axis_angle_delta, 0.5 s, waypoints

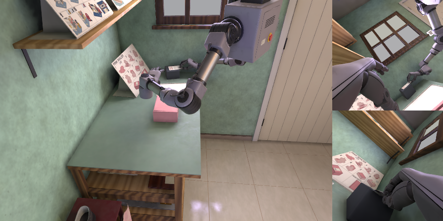R 606 -227 879, 78 42 -47, 41 22 88, 0, tips 15 41 124, 21 54 125, 5 54 125, -11 52 122, -29 51 110. L 420 243 1022, 34 -71 -61, -26 56 -79, 96, tips 15 12 123, 26 -105 124, 5 -106 126, -16 -107 122, -40 -102 103. Base. Camera -415 1143 1653, 54 -61 -58, -77 -64 -4

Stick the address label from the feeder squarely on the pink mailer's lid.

right position: -2.7 -1.5 0.5; rotation: 0.27 0.96 -0.03 0.3; thumb: 0.2 1.5 -0.6; index: -0.1 -0.7 -0.3; middle: 0.0 -0.6 -0.3; ring: 0.0 -0.4 -0.2; little: 0.0 0.0 0.0
left position: 0.0 0.0 0.0; thumb: 0.0 0.0 0.0; index: 0.0 0.0 0.0; middle: 0.0 0.0 0.0; ring: 0.0 0.0 0.0; little: 0.0 0.0 0.0
base: 0.0 0.0 0.0
